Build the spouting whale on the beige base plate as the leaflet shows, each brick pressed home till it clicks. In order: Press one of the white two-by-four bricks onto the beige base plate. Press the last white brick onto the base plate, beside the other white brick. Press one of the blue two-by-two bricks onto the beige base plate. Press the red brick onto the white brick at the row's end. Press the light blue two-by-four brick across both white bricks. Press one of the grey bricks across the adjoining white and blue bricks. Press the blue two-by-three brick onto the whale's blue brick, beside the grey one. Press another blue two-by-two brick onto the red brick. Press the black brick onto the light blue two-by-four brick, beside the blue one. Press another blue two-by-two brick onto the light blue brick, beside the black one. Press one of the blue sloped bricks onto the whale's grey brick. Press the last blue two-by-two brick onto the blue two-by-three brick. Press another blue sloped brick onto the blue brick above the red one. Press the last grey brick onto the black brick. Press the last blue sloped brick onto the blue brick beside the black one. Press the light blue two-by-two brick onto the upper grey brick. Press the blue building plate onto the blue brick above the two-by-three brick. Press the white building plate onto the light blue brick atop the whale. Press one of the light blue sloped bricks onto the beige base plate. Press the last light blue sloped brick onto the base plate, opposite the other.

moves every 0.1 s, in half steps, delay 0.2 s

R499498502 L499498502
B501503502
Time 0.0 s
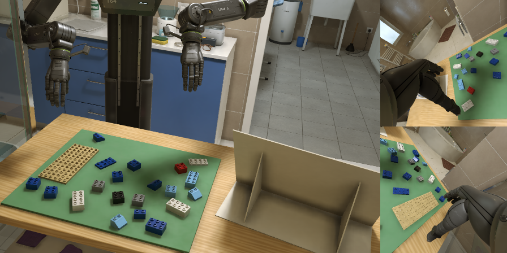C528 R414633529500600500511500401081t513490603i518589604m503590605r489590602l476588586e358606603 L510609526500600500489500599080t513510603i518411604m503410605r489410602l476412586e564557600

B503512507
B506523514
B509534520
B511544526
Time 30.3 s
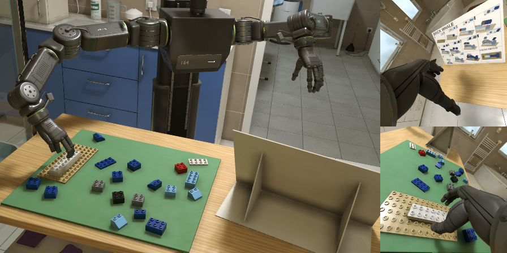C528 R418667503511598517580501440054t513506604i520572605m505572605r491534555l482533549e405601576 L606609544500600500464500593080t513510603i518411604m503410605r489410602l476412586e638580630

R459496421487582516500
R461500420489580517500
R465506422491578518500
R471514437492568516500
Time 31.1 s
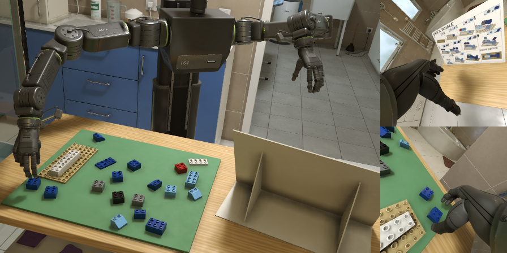C528 R405668479502600501509501400054t513506604i520572605m505572605r491534555l482533550e408601572 L606609544500600500464500593080t513510603i518411604m503410605r489410602l476412586e638580630

hold
hold
hold
R499508502t500504500i500497500m500497500
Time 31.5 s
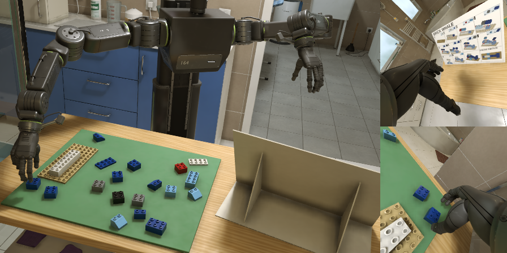C528 R404670477500600500501500400054t513506604i520572605m505572605r491534555l482533550e409601570 L606609544500600500464500593080t513510603i518411604m503410605r489410602l476412586e638580630

R499520502t500506500i500495500m500495500
R499536502t500506500i500495500
R501546503t500505500i500495500m500495500e517514479
R501536503t500504500i500495500m500495500e515510483
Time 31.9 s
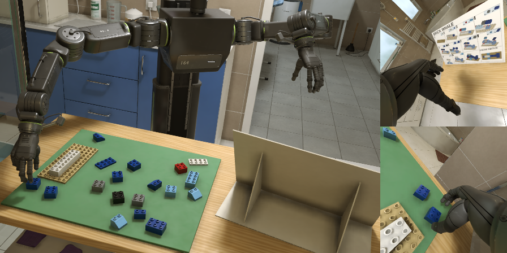C528 R404671477500600500501500400050t513508604i520570605m505571605r491534555l482533550e410601570 L606609544500600500464500593080t513510603i518411604m503410605r489410602l476412586e638580630

R501520503t500504500i500495500
R501506503t500504500i500495500m501496500
Rt500504500i500495500m501496500
Rt500504500i500495500m500496500
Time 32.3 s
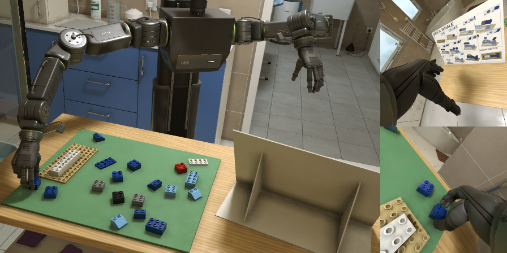C528 R404677477500600500501500400038t513514604i520564605m505564605r491534555l482533550e412603568 L606609544500600500464500593080t513510603i518411604m503410605r489410602l476412586e638580630

Ri500495500m500496500
Rt500499500i499500500m500496500
Rt500501500i500499500m499500500
R501494503t501511498i499495499m500497499r500500499l500500499
